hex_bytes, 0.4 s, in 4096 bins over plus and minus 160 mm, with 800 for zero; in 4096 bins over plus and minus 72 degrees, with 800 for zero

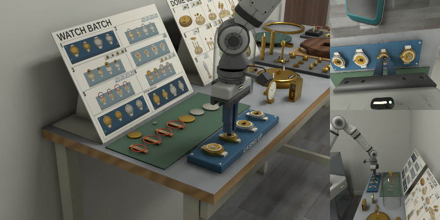R 153 506 1017, 1 100 0, -58 1 -81, 10. Camera 565, 0 41 91, 100 1 0

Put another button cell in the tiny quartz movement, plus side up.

8017FD863800800800F13
